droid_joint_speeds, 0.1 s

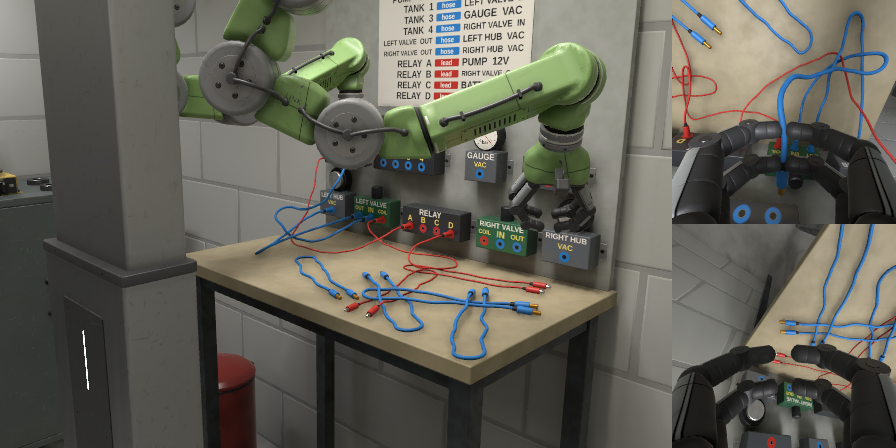R joints 49 -30 83 59 154 137 -38, 406 -417 179, 33 24 -91, -58 82 0, 13, tips 18 -15 130, 18 14 130, -18 15 130, -18 -14 130. L joints -7 -6 78 42 56 -144 -21, 539 148 202, 5 1 -100, -11 99 1, 1, tips 18 8 130, 18 -9 130, -18 -9 130, -18 8 129. Torso joints 814. Base. Camera -517 -888 395, 68 70 -21, 72 -70 0

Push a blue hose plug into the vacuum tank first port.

[0.00, -0.01, 0.01, 0.01, 0.00, 0.00, 0.00, 0.89, 0.000, 0.000, 0.000, 0.000, 0.000, 0.000, 0.000, 0.000, 0.000, 0.000, 0.000, 0.000, 0.07, 0.53, -0.53, -0.09, -0.13, 0.26, -0.50, 1.00, 0.000, 0.000, 0.000, 0.000, 0.000, 0.000, 0.000, 0.000, 0.000, 0.000, 0.000, 0.000, 0.000, 0.000, 0.000, 0.00]
